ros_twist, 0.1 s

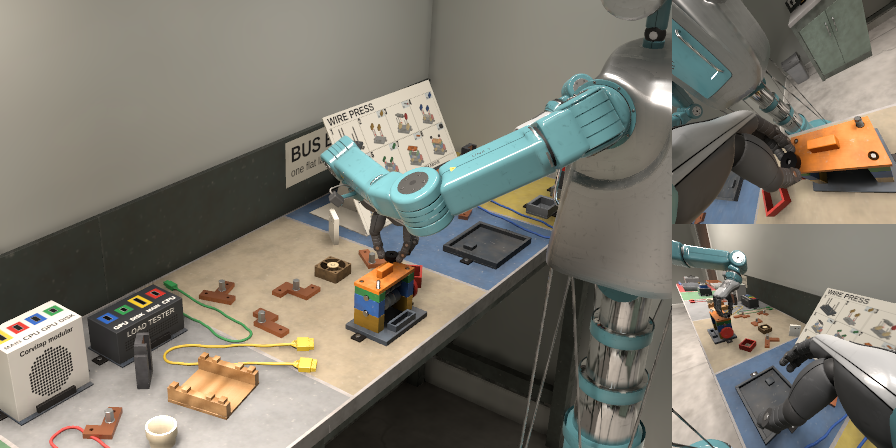R 333 -174 192, -29 50 -82, 87 50 0, 72, tips 15 3 124, 24 90 126, 7 90 125. L 395 275 129, 0 0 -100, 86 50 0, 21, tips 15 -27 125, 25 -63 126, 6 -64 125. Base. Camera -530 1637 1002, 55 -71 -44, -78 -62 1

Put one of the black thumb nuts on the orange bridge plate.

right_twist: {linear: {x: 0.000, y: 0.000, z: 0.000}, angular: {x: 0.00, y: 0.00, z: 0.00}}
right_gripper: {position: 0.073}
right_thumb: {thumb_x: 0.000, thumb_y: 0.000, thumb_z: 0.000}
right_index: {index_x: 0.000, index_y: 0.000, index_z: 0.000}
right_middle: {middle_x: 0.000, middle_y: 0.000, middle_z: 0.000}
left_twist: {linear: {x: 0.008, y: -0.003, z: 0.010}, angular: {x: 0.00, y: 0.00, z: 0.25}}
left_gripper: {position: 0.007}
left_thumb: {thumb_x: -0.005, thumb_y: 0.105, thumb_z: 0.030}
left_index: {index_x: 0.013, index_y: -0.067, index_z: 0.020}
left_middle: {middle_x: 0.001, middle_y: -0.033, middle_z: 0.014}
cmd_vel: {linear: {x: 0.000, y: 0.000}, angular: {z: 0.00}}
